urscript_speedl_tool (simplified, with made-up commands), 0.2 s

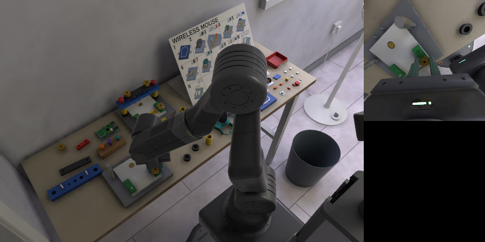R -114 885 512, 0 100 0, 99 0 11, 25. Base. Camera 945, -2 77 63, 100 2 0

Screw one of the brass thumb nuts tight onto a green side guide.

speedl(in_tool([0.000, 0.000, 0.000, 0.00, 0.00, 0.79]), a=5)
rq_move(255)
set_base([0.000, 0.000, 0.00])
